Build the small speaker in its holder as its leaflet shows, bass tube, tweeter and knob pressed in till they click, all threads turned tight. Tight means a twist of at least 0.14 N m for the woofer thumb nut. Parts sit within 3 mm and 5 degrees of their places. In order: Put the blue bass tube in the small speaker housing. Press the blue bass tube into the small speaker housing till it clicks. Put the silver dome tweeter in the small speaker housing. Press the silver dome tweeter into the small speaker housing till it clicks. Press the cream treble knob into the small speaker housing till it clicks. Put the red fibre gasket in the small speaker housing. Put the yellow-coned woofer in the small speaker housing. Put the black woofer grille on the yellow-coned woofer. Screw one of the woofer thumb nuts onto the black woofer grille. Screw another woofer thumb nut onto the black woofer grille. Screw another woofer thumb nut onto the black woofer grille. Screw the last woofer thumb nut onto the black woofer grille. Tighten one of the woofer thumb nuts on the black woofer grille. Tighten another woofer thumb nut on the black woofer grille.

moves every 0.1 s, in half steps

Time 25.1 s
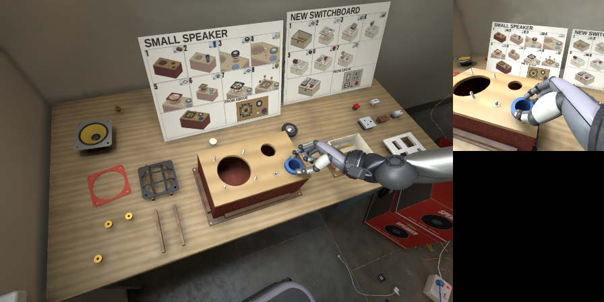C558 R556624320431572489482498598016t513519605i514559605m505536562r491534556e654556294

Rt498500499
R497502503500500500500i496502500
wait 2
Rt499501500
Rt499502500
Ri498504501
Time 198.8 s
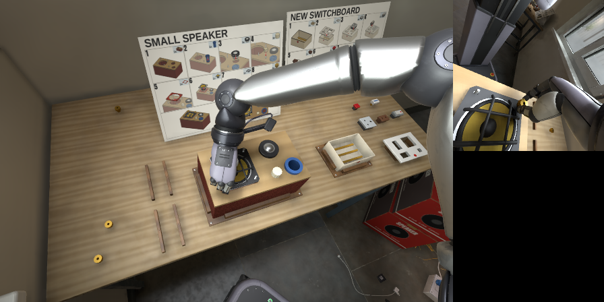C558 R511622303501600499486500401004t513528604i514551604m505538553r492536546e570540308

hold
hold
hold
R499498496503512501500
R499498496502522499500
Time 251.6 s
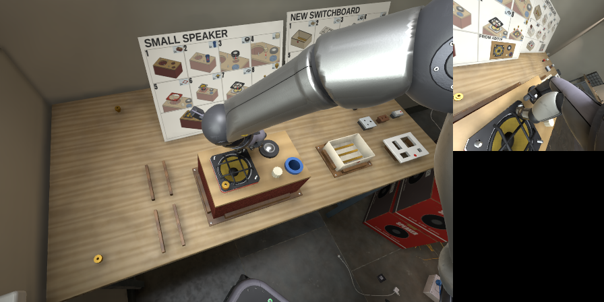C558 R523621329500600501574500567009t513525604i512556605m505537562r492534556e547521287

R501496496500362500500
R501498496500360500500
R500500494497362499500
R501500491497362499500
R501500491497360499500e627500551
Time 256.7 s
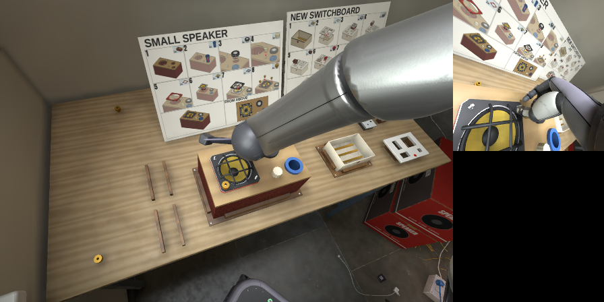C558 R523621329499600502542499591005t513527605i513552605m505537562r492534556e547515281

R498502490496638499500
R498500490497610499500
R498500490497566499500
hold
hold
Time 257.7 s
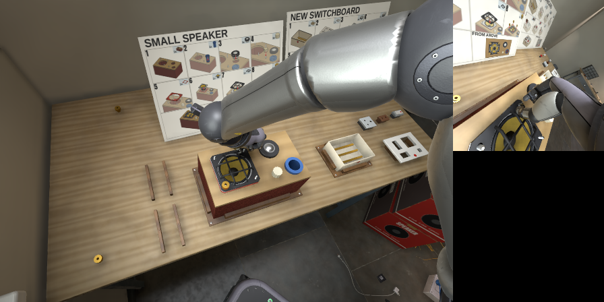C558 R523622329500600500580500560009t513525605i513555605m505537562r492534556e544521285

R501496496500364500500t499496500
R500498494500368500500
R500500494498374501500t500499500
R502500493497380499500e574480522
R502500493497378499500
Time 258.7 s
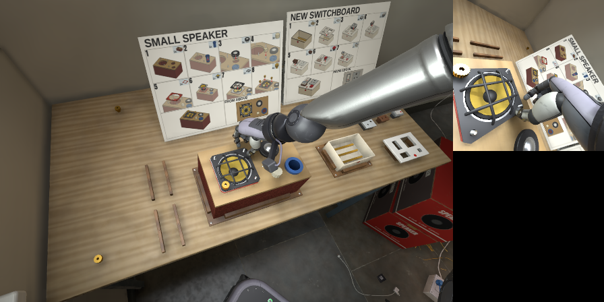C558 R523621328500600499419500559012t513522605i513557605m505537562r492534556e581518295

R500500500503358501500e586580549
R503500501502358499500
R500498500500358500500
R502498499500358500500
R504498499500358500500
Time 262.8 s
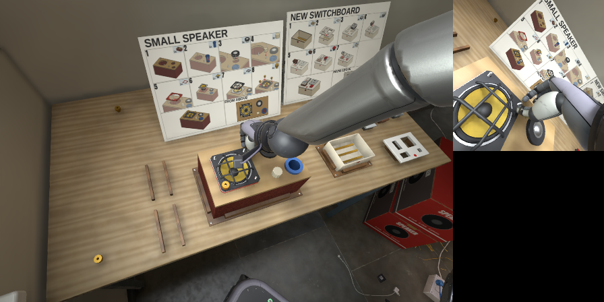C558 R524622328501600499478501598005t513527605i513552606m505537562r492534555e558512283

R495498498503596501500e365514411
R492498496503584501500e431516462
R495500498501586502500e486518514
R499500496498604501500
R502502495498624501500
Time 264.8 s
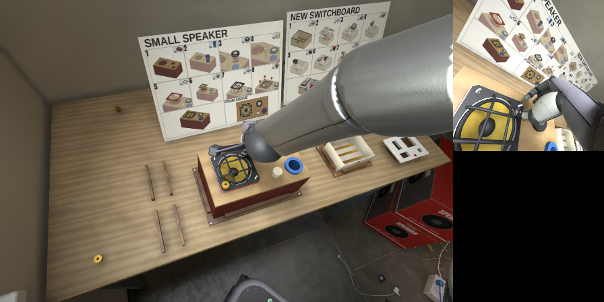C558 R523622328500600501503499600012t513523605i513556605m505537562r492534555e543513274

R502500495497396499500
R501500497498382501500t499499500
R499498496501370504500
R497498497501364504500t499497500
R497498497503360503500t500499500
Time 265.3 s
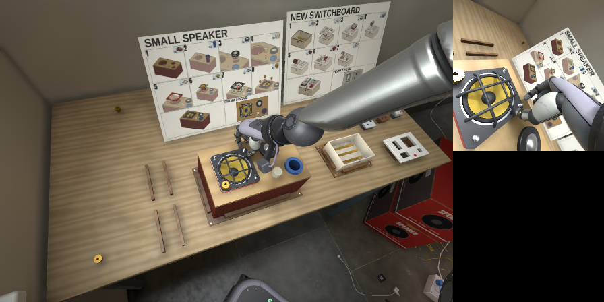C558 R523621328500600499426501567012t513522604i513556605m505537562r492534555e574515292

R499500498503358501500
R500500500503356501500e603592554
R501500502503356501500
R501498502501358502500
R503498501500358500500
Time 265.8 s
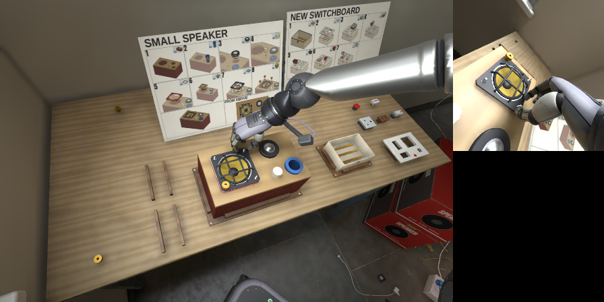C558 R522622328500600500404500472012t513522604i512556605m505537562r492534555e594532303

R504500499499360498500
R504500494499358498500
R501500491497358499500
R498498494498358501500i500502500
R498498494498358501500i500501500
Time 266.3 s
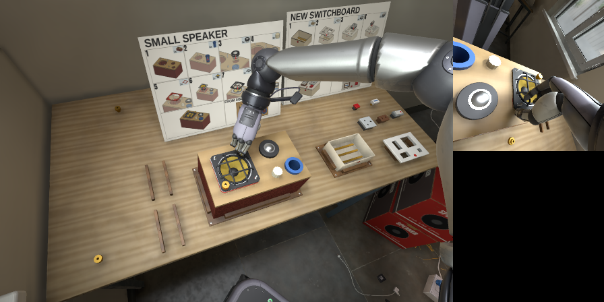C558 R523622328500600501472501404013t513522604i513557605m505537562r492534555e579543310

R498500494497374499500
R498498494497416499500
hold
Ri500501500
R503498497500496500500
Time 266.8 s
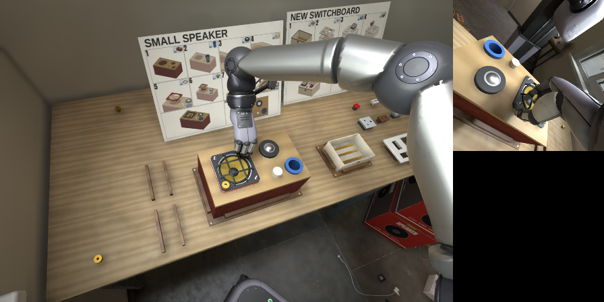C558 R523622328500600500519500402012t513522604i513555605m505537562r492534555e566546309

hold
hold
Rt500503500i500500501
Ri500499500
Rt501508498i501494498m500500499r500500499
Rt501514496i502487496m500500497r500500497
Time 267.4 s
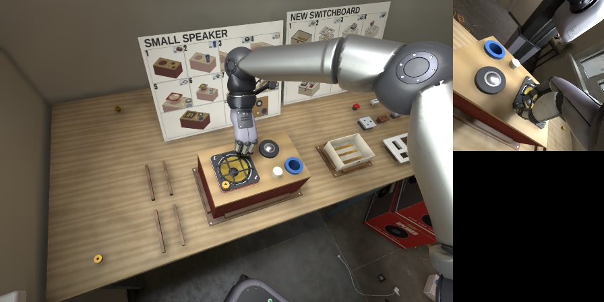C558 R523622328500600500519500402004t513527604i514551604m505537562r492534555e566546309

Rt501516495i502485495
Rt499495502i499505502m500500501r500500501
R499498498500502500500t499493502i498507502
R501498497500536500500t500498501i500502501m500500501r500500501
R499498498500580500500t500497501i500502501m500500501r500500501
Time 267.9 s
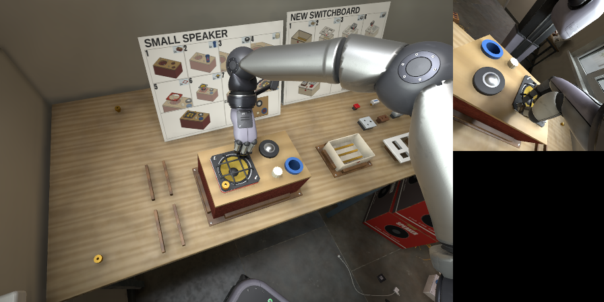C558 R522622328500600500509500400000t513530603i514548604m506537562r492534554e567546309

R502498499500616500500
R502498499500634500500i499503501
R501498497500640500500
R499496496501642502500
R498496494499642503500
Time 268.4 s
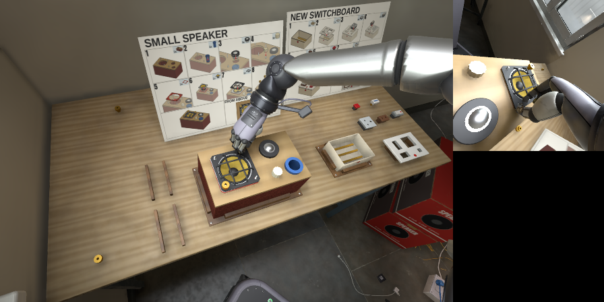C558 R523622329501600501425501434005t513527604i513551605m506537562r492534555e587542308

R498498494499642503500
R498498494499642503500
R499498498499644503500
R500496500501644502500
R503496501503644501500
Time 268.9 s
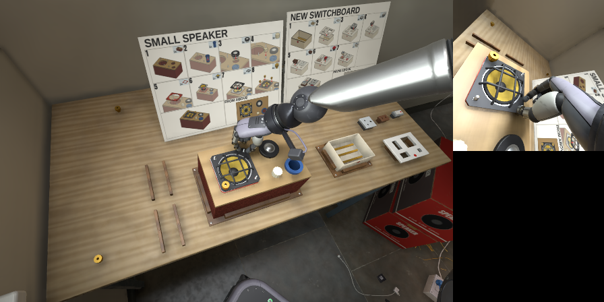C558 R522622328500600499404500529005t513527604i513551605m506537562r492534555e592526300

R503498503502644499500
R503500501502642499500e328428427
R503500501502638499500
R504500499503632497500
R501500497504612499500
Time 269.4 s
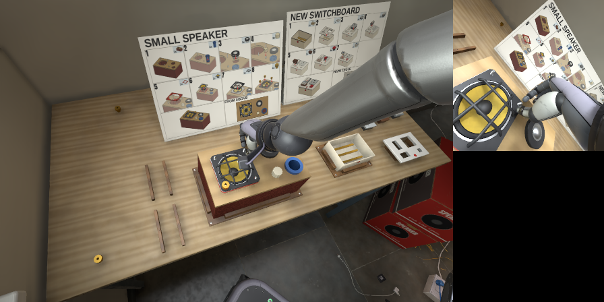C558 R524622328501600499471501596005t513527604i513551605m506537562r492534555e558512284

R496500495502582499500
R493500494503558501500e379532402
R499500496500544500500e390544402
R494498500503538501500
R491496499503536503500
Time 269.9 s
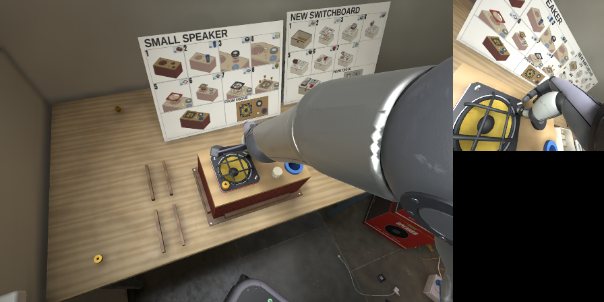C558 R523622328500600500511500599005t513527604i513551605m506537562r492534555e531517263

R493498498501536502500
R501500496498542501500
R501500497498568501500
R501498496500600500500
R500500494498626501500
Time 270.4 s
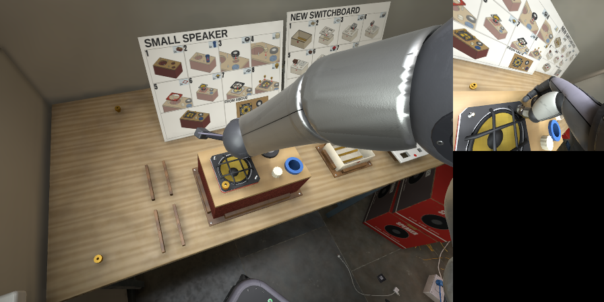C558 R523622329499600501555499584005t513527604i513551605m506537562r492534555e537516272

R499500492498632501500
R501500491496600499500e494538541
R501500491497558499500e492524520
R500498494
R501498496
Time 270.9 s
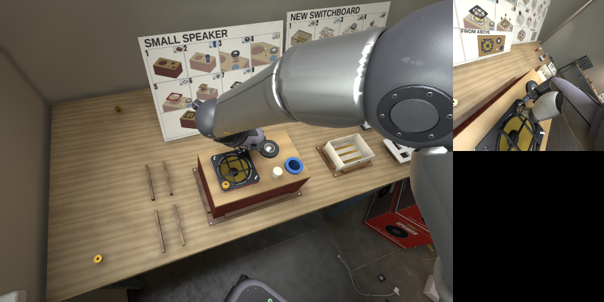C558 R523622328500600500590500544005t513527604i513551605m506537562r492534555e537522280

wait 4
R501498497
hold
hold
Rt500495500i500505500
R501498497
hold
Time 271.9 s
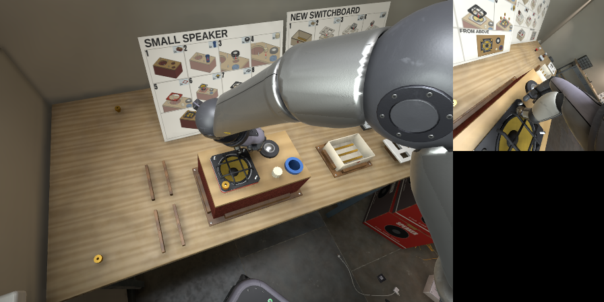C558 R523622328500600500590500544008t513525604i513555605m506537562r492534555e537522280

Rt500496500
R499498498500480500500
R499498498500438500500t500496500
R499498498500396500500t499495501e508462457
R499496498502370499500
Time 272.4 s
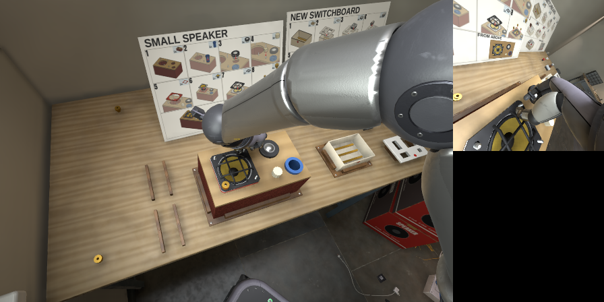C558 R523622329500600500575500566010t514524604i513556605m506537562r492534555e538519277

R500498494500376500500
R499498492500404500500
R501500491497434499500t500501500e468498448
R501500496500454500500t500502500e453512441
R504500494497462499500
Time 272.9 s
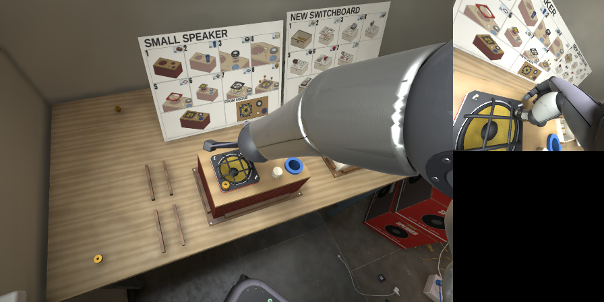C558 R523622329500600501519499598012t513522605i513556605m506537562r492534555e534516266

R504498494497464499500
R502498495499464498500t499500500
R501498497500464500500t498498500
R500498500501446502500
R497496499501420502500t497496500
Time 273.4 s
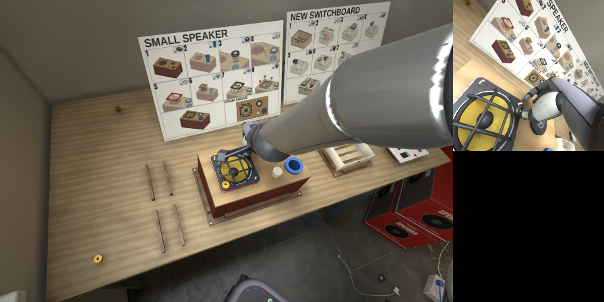C558 R524622328501600499492501600009t514525604i513556605m506537562r492534555e542513273

R495496498501392502500
R497496497501374504500t498495501
R497496497501364504500
R497498499501360504500t501500500
R499500498503356501500
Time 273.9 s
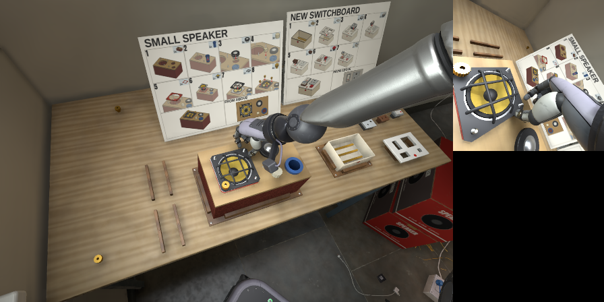C558 R523622328500600499420501560014t511520605i513556605m506537562r492534555e579517294

R500500500503356501500e629610561
R501500502503356501500
R501498502501358502500
R503498501500358500500
R504500501500360500500
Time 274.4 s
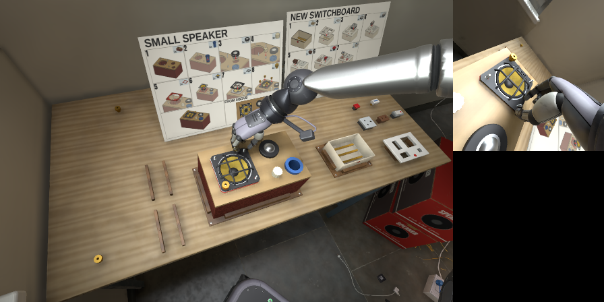C558 R522622328500600501407500463012t512522604i513555605m506537562r492534555e596538306

R505500496500358500500i500502501
R502500493498358501500
R498498494498358501500
R495498493497358499500
R495498493497374499500
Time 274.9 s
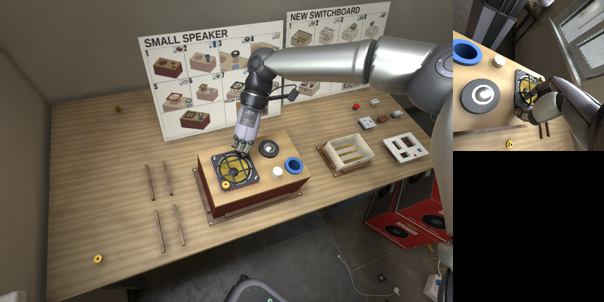C558 R523622329500600501482501402013t512522604i513557606m506537562r492534555e576546310

R498498494497416499500
hold
R503498497500484500500i500501500
hold
hold
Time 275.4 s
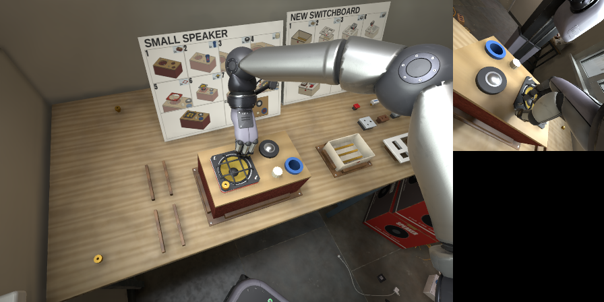C558 R523622328500600500519500402012t512522604i513555605m506537562r492534555e567547310

hold
hold
Ri499502500
R501498496i499503500
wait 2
Rt500502500i500501500
Rt500505500i500497500
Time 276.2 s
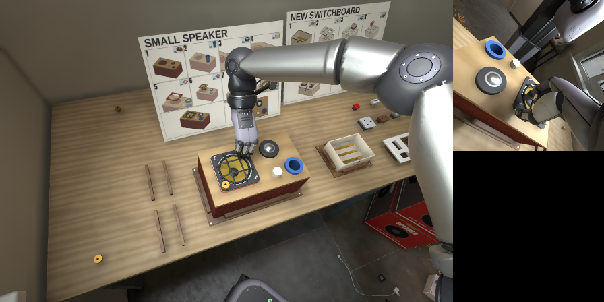C558 R523622328500600500519500402011t512523604i513555605m506537562r492534555e567546310

R499498496
Rt500501500i500499500
Rt501504499i501497499m500500499
Rt500501500i500500501m499500500
Rt500503500i500498500
Rt501508498i501492498m500500498r500500498
Rt500499500i500499500m501500500r500500501
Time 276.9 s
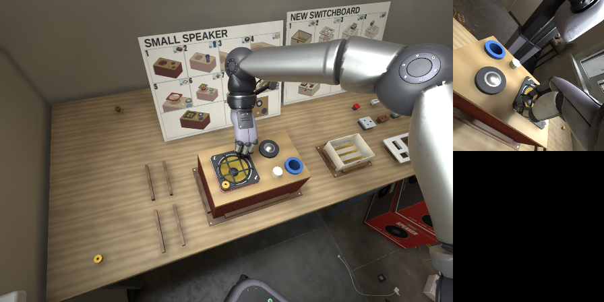C558 R523622328500600500519500402001t513530604i513550605m505537562r492534555e567547310

Rm500500501r500500501
Ri499504501e492492496
Re485486493
R501498497500528500500
R501498497500572500500e535478498
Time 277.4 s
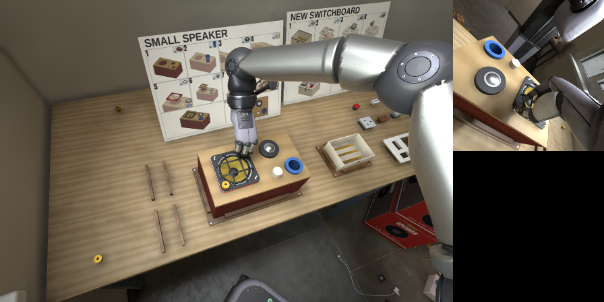C558 R523622328500600500516500401005t513527604i513551605m505537563r492534556e566545309

R501498497500610500500
R502498499500632500500
R501498497500640500500
R501498497499642503500
R499498496499642503500
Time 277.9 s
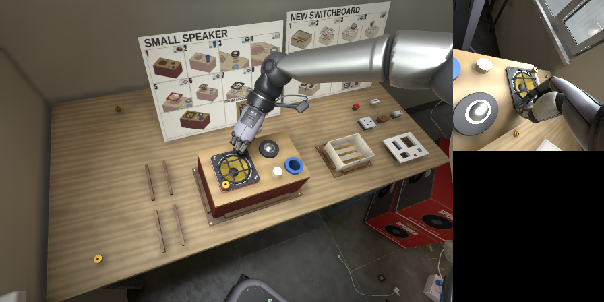C558 R523622328501600501435501424005t513527604i513551605m505537563r492534556e584539308

R499498496499642503500e565444463
R499496496499642503500
R499496498500644500500
R502498499500644500500
R503498501500644500500
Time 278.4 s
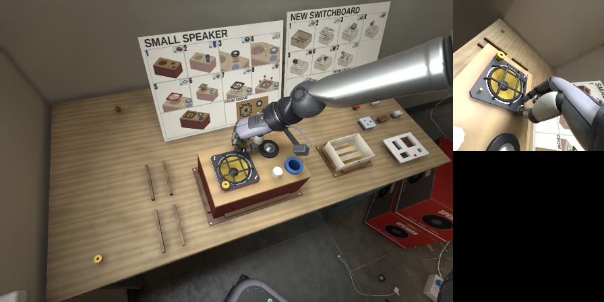C558 R522622327500600499401500515005t513527604i513551605m505537563r492534556e590525300

R505500502502642499500
R504500501502642499500e381442454
R502500499504642499500
R501500497502642499500e339466431
R501500497502638499500e341484426
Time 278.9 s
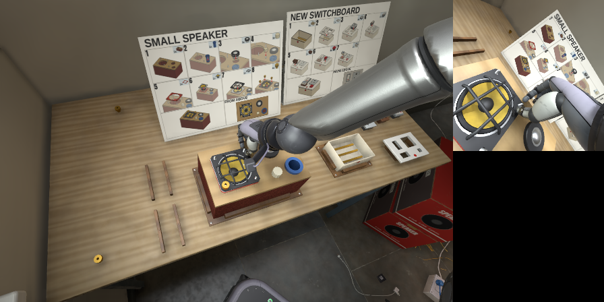C558 R523622328499600499461501592005t513527604i513551605m505537563r492534556e566513289

R499500498502632499500e382504452
R497500497502628499500e424522485
R498500494500632500500
R499500492497638499500
R498500490496640499500
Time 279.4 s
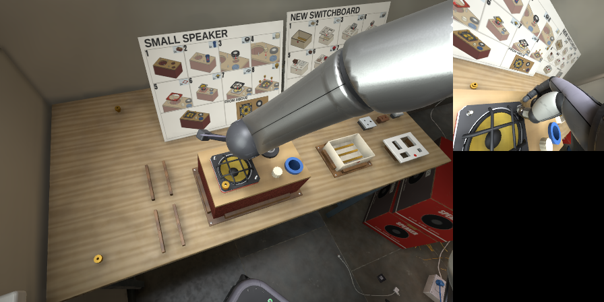C558 R523622329499600502552499585005t513527604i513551605m505537563r492534556e549517285

R498500488496624499500
R498500490497584499500
hold
hold
R501498496
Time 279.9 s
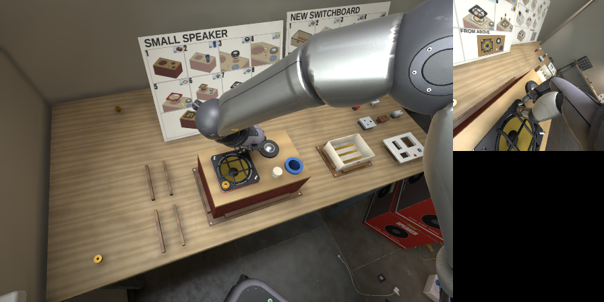C558 R523622328500600500590500544005t513527604i513551605m505537563r492534556e545524289

hold
Rt500496500i500504500
Rt500495500i500505500
hold
Rt500496501
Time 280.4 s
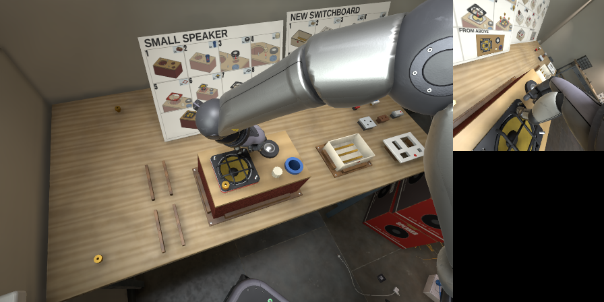C558 R523622328500600500590500544009t513525604i513555605m505537563r492534556e545524289

R499498496501498502500t500496501
R499498498501464502500t500495501
R499498498500420500500e515466477
R499496498500384500500t499494501
R499496496500366500500
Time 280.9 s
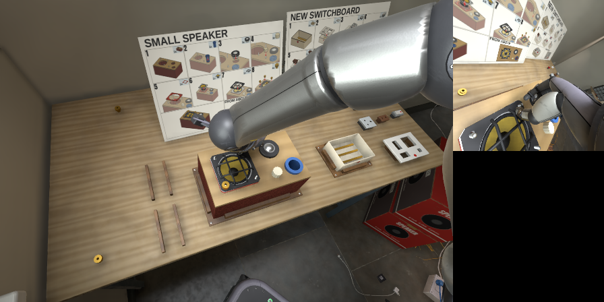C558 R523622329500600500563500578011t513523604i513556605m505537563r492534556e548520286

R499496496500360500500t498494501
R501498496500360500500
R502500493499360498500t500501500e581478517
R503502490497360499500t500503499
R501502491497360499500
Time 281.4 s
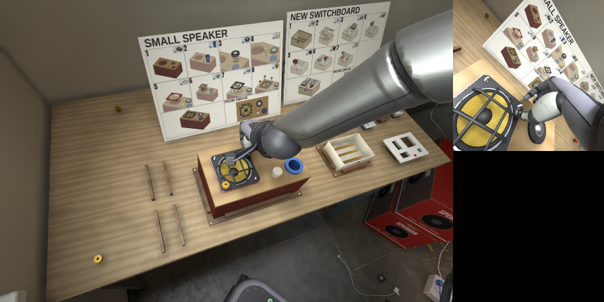C558 R523621329500600500469500595011t513523604i513556605m505537563r492534556e561513286

R502500493500358500500
R501500496501358502500
R501500497503358501500
R502500499503358501500
R502500499503358501500e572582546
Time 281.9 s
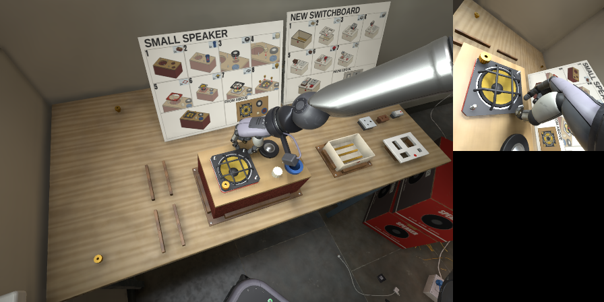C558 R523622328500600500403500525012t512522604i513556605m505537563r492534556e588522298

R502500499500358500500
R502500499500358500500
R502500499500358500500
R503500497500358500500i500502501
R504500492499358498500
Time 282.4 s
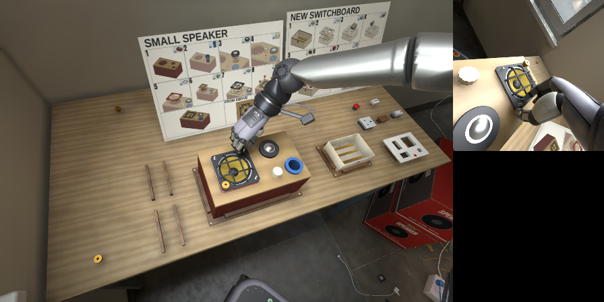C558 R523622328500600501428501431012t512522604i513555605m505537563r492534556e589538307

R500498494500358500500
R498498494497358499500
R499500496497360499500
R498498494497390499500
R498498494497434499500
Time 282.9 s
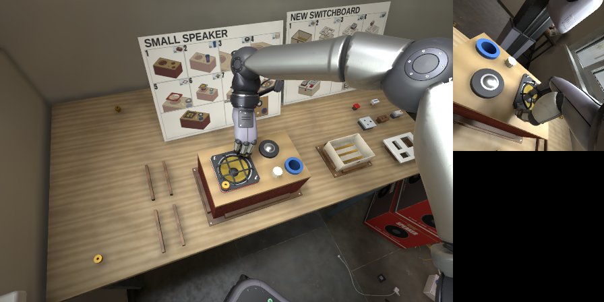C558 R523622328500600500512500401012t512522604i513556605m505537563r492534556e568544309

hold
hold
Ri499502500
Ri499503500
Rt500504500i500498500
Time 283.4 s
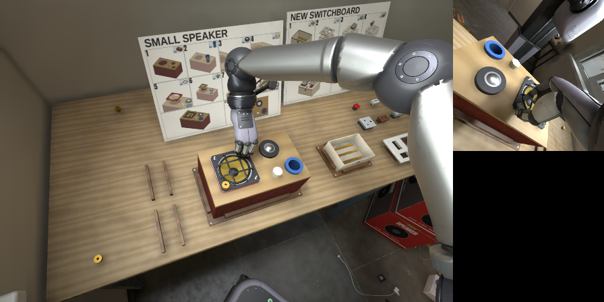C558 R523622328500600500519500402011t512522604i513555605m505537563r492534556e565545309

Ri500497500
hold
hold
Rt500499500i500500501
Rt500502500i500497500
Rt500499501i500499500
